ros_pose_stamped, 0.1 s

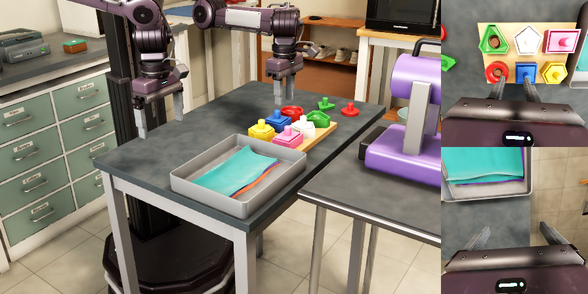R 417 -197 136, 0 0 -100, 26 -97 0, 110. L 431 189 100, 0 0 -100, 16 -99 0, 40. Base. Camera 1307 -673 570, -72 52 -45, 60 80 -5
right_pose: {position: {x: 0.4171, y: -0.1971, z: 0.1355}, orientation: {x: -0.992, y: -0.129, z: 0.001, w: 0.001}}
right_gripper: {position: 0.1096}
left_pose: {position: {x: 0.4312, y: 0.1894, z: 0.1002}, orientation: {x: 0.997, y: 0.081, z: 0.000, w: 0.001}}
left_gripper: {position: 0.0400}
base: {forward: 0.0000, left: 0.0000, turn_left: 0.000}

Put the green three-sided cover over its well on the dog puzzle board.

right_pose: {position: {x: 0.4172, y: -0.1970, z: 0.1353}, orientation: {x: -0.992, y: -0.129, z: 0.001, w: 0.001}}
left_pose: {position: {x: 0.4274, y: 0.2174, z: 0.1036}, orientation: {x: 0.995, y: 0.103, z: 0.000, w: 0.001}}
